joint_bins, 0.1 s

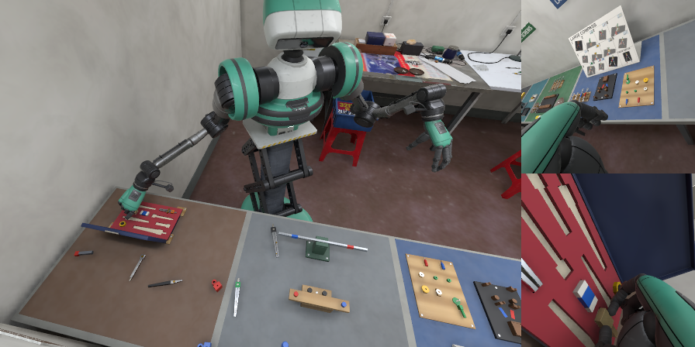R joints -36 3 67 97 31 -37 -39, -1 -699 796, -31 -42 -85, 81 -58 0, 7, tips 18 31 107, 18 61 108, 6 45 63, -10 43 56, -22 42 51. L joints 6 38 23 132 45 -102 11, 397 358 1086, 1 0 -100, -100 0 -1, 96, tips 15 12 123, 21 -106 124, 4 -106 125, -13 -107 122, -28 -104 102. Torso joints 342. Base. Camera 711 -427 1659, -61 28 -74, 40 92 2

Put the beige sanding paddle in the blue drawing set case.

128 128 128 128 128 128 128 0 128 128 128 128 128 128 128 128 128 128 128 128 128 128 128 128 128 128 128 128 128 128 255 128 128 128 128 128 128 128 128 128 128 128 128 128 128 128 128 128 128 128
